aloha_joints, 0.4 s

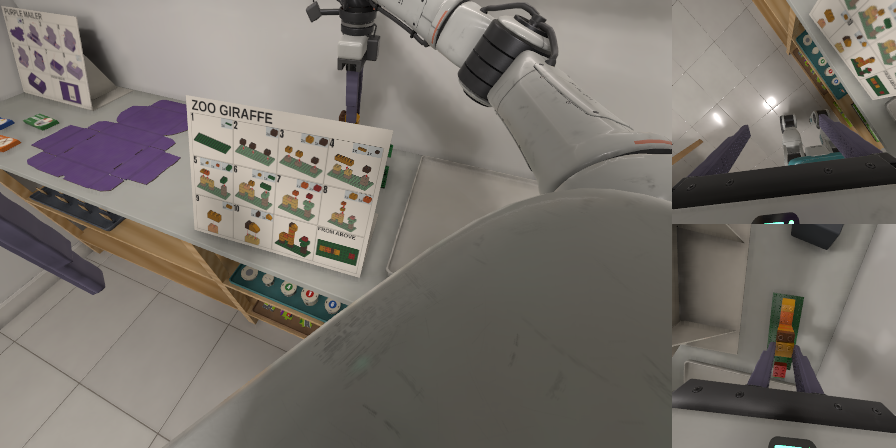R joints 91 43 -72 48 -103 104 -35, 580 -441 184, 0 -1 -100, 62 -79 1, 30. L joints 120 39 -86 114 120 -100 78, 343 140 295, 0 0 -100, 0 -100 0, 128. Torso joints 338. Base. Head -37 52. Camera 126 -44 501, 50 -38 -78, -60 -80 0
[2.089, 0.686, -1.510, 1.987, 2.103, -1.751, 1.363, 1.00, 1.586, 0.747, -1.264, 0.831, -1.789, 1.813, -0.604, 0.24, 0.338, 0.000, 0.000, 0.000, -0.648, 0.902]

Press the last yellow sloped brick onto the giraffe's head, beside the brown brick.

[2.092, 0.686, -1.507, 1.985, 2.107, -1.755, 1.363, 1.00, 1.598, 0.758, -1.263, 0.851, -1.783, 1.828, -0.597, 0.16, 0.337, 0.000, 0.000, 0.001, -0.647, 0.901]
